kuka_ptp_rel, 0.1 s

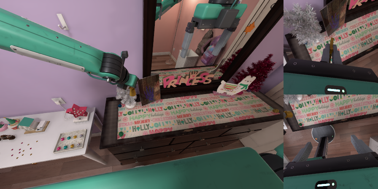R joints 154 50 -119 111 -47 98 -126, 428 -261 560, 0 0 -100, 0 -100 0, 110. L joints 133 18 -123 121 -101 41 -104, 526 -21 361, 48 -32 -82, -55 -84 0, 8. Torso joints 804. Camera 134 -13 696, 68 -10 -73, -15 -99 0

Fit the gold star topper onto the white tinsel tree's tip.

R: PTP_REL {A1 0.03, A2 -0.03, A3 0.02, A4 -0.08, A5 0.04, A6 0.07, A7 -0.03}
L: PTP_REL {A1 0.57, A2 1.03, A3 -0.12, A4 -2.62, A5 4.38, A6 -0.06, A7 -5.83}
L: GRIP(0.0)
